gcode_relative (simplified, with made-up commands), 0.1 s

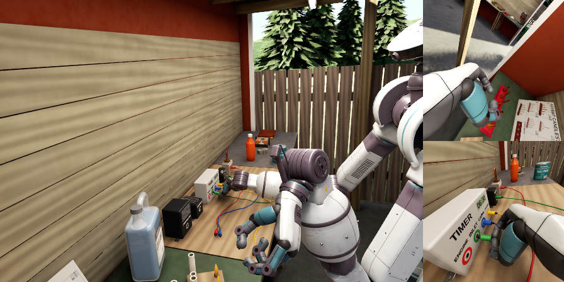R 843 -388 829, 64 -1 -77, -3 -100 -1, 0, tips 24 44 133, 28 66 136, 9 54 83. L 485 545 1197, 78 31 -54, 54 -77 34, 10, tips 24 -37 133, 26 -80 135, 9 -54 92. Base. Camera 355 1034 1599, 33 -90 -28, -94 -32 -7

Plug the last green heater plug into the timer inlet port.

T1 G91 G1 X-0.2 Y-0.7 Z-1.3
T2 G91 G1 X0.0 Y0.0 Z0.0 A0.0 B0.0 C0.0 S10.3
